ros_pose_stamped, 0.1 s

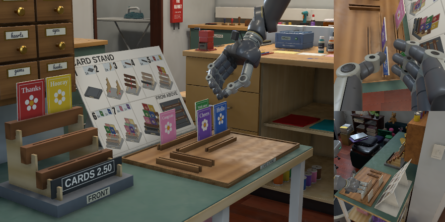R 511 -334 155, 36 59 -73, 90 -42 11, 12, tips 0 -19 176, 30 16 178, 0 16 178, -30 16 179. Base. Camera 173 1230 448, 30 -93 -22, -95 -31 0
pose: {position: {x: 0.5110, y: -0.3337, z: 0.1551}, orientation: {x: -0.773, y: -0.515, z: -0.335, w: 0.155}}
gripper: {position: 0.0116}
thumb: {thumb_x: 0.0000, thumb_y: -0.0187, thumb_z: 0.1759}
index: {index_x: 0.0303, index_y: 0.0164, index_z: 0.1778}
middle: {middle_x: 0.0000, middle_y: 0.0162, middle_z: 0.1781}
ring: {ring_x: -0.0303, ring_y: 0.0159, ring_z: 0.1786}
base: {forward: 0.0000, left: 0.0000, turn_left: 0.000}

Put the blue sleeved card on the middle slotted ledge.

pose: {position: {x: 0.5128, y: -0.3342, z: 0.1300}, orientation: {x: -0.773, y: -0.515, z: -0.335, w: 0.156}}
thumb: {thumb_x: 0.0000, thumb_y: -0.0183, thumb_z: 0.1759}
index: {index_x: 0.0303, index_y: 0.0157, index_z: 0.1777}
middle: {middle_x: 0.0000, middle_y: 0.0155, middle_z: 0.1780}
ring: {ring_x: -0.0303, ring_y: 0.0160, ring_z: 0.1786}
